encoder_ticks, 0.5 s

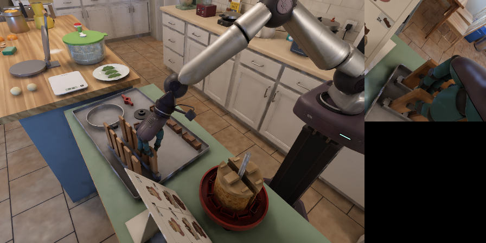R joints 45 61 23 70 13 24 -55, 660 -274 1003, 0 0 -100, 99 11 0, 7, tips 15 36 124, 24 58 126, 6 58 125, -10 40 64, -21 39 57. Torso joints 830. Base. Camera 852 142 1536, -45 -60 -66, -82 58 4
2554,2737,2305,2846,2200,2320,1420,7,15,36,124,24,58,126,6,58,125,-10,40,64,-21,39,57,830,0,0,2048

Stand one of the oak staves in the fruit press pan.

2523,2631,2265,2897,2210,2337,1509,0,17,55,117,22,47,122,5,49,121,-10,40,59,-20,39,54,831,0,0,2048
